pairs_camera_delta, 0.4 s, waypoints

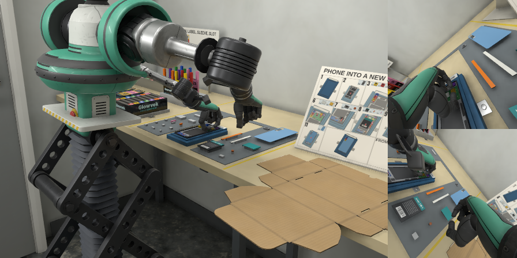R 159 -3 1344, 2 94 33, 43 -30 85, 2, tips 17 34 107, 18 60 108, 6 43 75, -10 40 66, -21 39 60. L 69 2 1567, 12 90 42, -74 37 -57, 5, tips 18 -32 106, 18 -62 108, 7 -44 73, -10 -39 62, -22 -39 57. Base. Camera 522, -1 -95 -32

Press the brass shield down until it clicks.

R: grip=+1 thumb thumb_x=+0 thumb_y=-1 thumb_z=+0 index index_x=+0 index_y=+0 index_z=+0 middle middle_x=+0 middle_y=+0 middle_z=+0 ring ring_x=+1 ring_y=+0 ring_z=+0 little little_x=+0 little_y=+0 little_z=+0 | L: position x=+4 y=-8 z=+0 rotation rx=-1.1 ry=+0.0 rz=+1.5 grip=+3 thumb thumb_x=+0 thumb_y=+3 thumb_z=+0 index index_x=+0 index_y=-2 index_z=-1 middle middle_x=+0 middle_y=+0 middle_z=+1 ring ring_x=+0 ring_y=+0 ring_z=+3 little little_x=+1 little_y=+0 little_z=+2 | base forward=+0 left=+0 turn_left=+0.0
